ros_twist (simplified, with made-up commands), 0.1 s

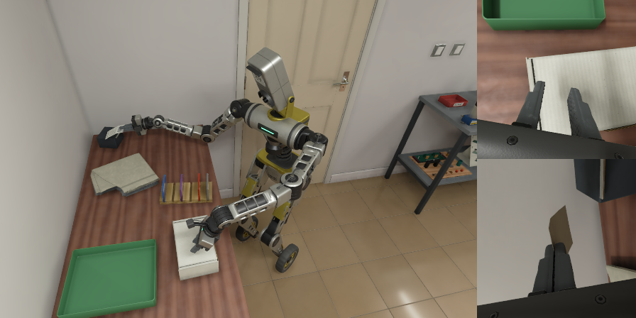R 451 -753 165, 76 -63 -18, -14 11 -98, 0. L 679 121 164, 30 -40 -86, -79 -61 0, 30. Base. Camera 1091 673 1159, -58 -50 -64, -67 74 3

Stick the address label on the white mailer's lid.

right_twist: {linear: {x: 0.054, y: 0.238, z: 0.036}, angular: {x: 0.00, y: 0.00, z: 0.53}}
right_gripper: {position: 0.000}
left_twist: {linear: {x: 0.000, y: 0.000, z: 0.000}, angular: {x: 0.00, y: 0.00, z: 0.00}}
left_gripper: {position: 0.030}
cmd_vel: {linear: {x: 0.000, y: 0.000}, angular: {z: 0.00}}
